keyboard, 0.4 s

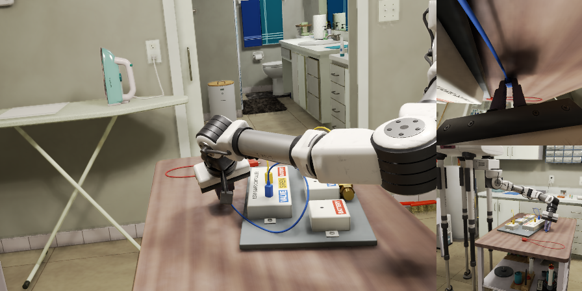R -21 402 1010, 0 77 64, -96 19 -22, 13. Base. Camera 420, -2 27 96, 100 9 0

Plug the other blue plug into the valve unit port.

> d1 r10 k1 x13
